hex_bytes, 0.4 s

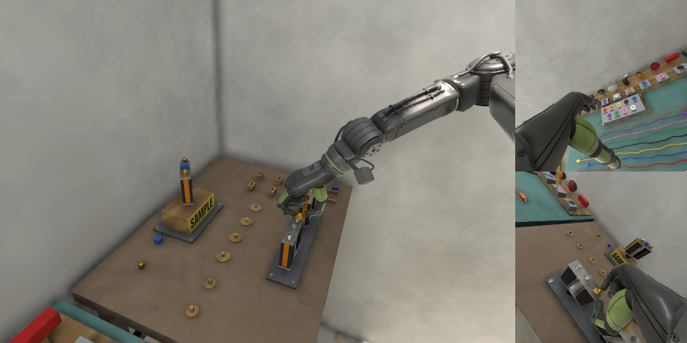R 111 437 525, 0 100 0, -100 0 3, 10, tips 17 30 106, 18 65 108, 6 44 74, -10 40 66, -22 39 60. L -135 165 -166, 0 100 0, 99 0 -14, 96, tips 15 12 123, 21 -106 124, 4 -106 125, -13 -107 122, -28 -104 102. Base. Camera 547, 2 52 85, 100 -3 0

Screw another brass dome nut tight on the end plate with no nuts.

8EE912809800800800E6580080080080080080080080080080080080080080080080F7FA7FF8008008000008008008008008008008008008008008008008008008008007FE7FD
